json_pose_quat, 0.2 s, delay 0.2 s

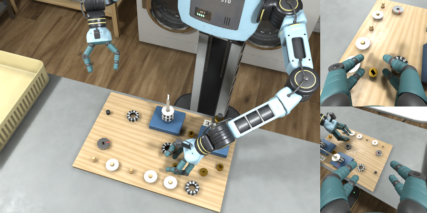R 484 -264 250, 54 37 -75, 57 -82 0, 71, tips 19 -44 131, 19 44 131, -19 44 131, -19 -44 131. L 617 71 53, 32 -57 -75, -88 -48 0, 40, tips 19 28 131, 19 -29 131, -19 -29 131, -19 29 131. Camera 1116 266 1111, -53 -26 -81, -44 90 0
{"right": {"position": [0.484, -0.264, 0.250], "rotation": [0.104, -0.894, -0.280, -0.334], "gripper": 0.071, "thumb": [0.019, -0.044, 0.131], "index": [0.019, 0.044, 0.131], "middle": [-0.019, 0.044, 0.131], "ring": [-0.019, -0.044, 0.131]}, "left": {"position": [0.617, 0.071, 0.053], "rotation": [0.179, 0.807, -0.476, 0.301], "gripper": 0.040, "thumb": [0.019, 0.028, 0.131], "index": [0.019, -0.029, 0.131], "middle": [-0.019, -0.029, 0.131], "ring": [-0.019, 0.029, 0.131]}}

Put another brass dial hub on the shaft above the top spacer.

{"right": {"position": [0.483, -0.264, 0.250], "gripper": 0.072}, "left": {"position": [0.616, 0.071, 0.039], "gripper": 0.019, "thumb": [0.019, 0.015, 0.129], "index": [0.019, -0.014, 0.129], "middle": [-0.019, -0.014, 0.129], "ring": [-0.019, 0.014, 0.129]}}
